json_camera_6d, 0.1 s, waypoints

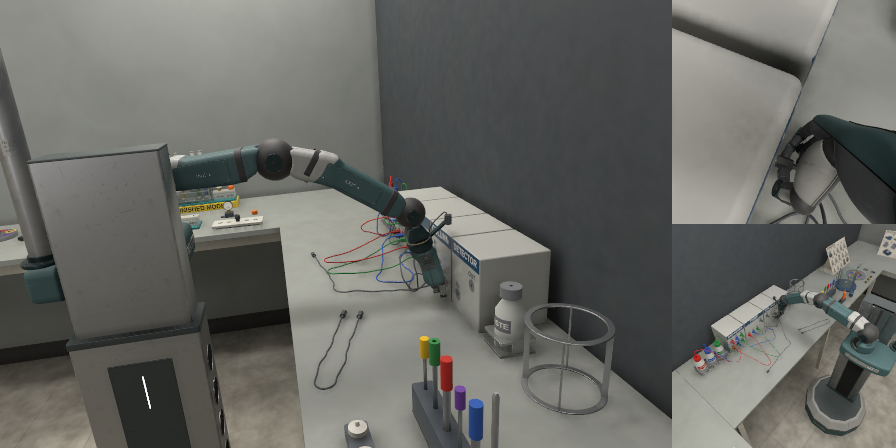R 282 164 1251, 35 49 79, 9 83 -56, 3, tips 14 34 106, 19 59 108, 7 45 63. Base. Camera 588, -8 -95 -30
{"arm": {"position": [0.282, 0.164, 1.251], "rotation": [0.931, -0.270, -0.247, 0.092, 0.826, -0.556], "gripper": 0.003, "thumb": [0.014, 0.034, 0.106], "index": [0.019, 0.059, 0.108], "middle": [0.007, 0.045, 0.063]}, "base": [0.000, 0.000, 0.000]}

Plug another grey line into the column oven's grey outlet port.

{"arm": {"position": [0.268, 0.168, 1.250], "rotation": [0.928, -0.281, -0.243, 0.103, 0.823, -0.558], "gripper": 0.011, "thumb": [0.017, 0.028, 0.107], "index": [0.018, 0.065, 0.107], "middle": [0.007, 0.043, 0.069]}, "base": [-0.001, 0.000, 0.001]}
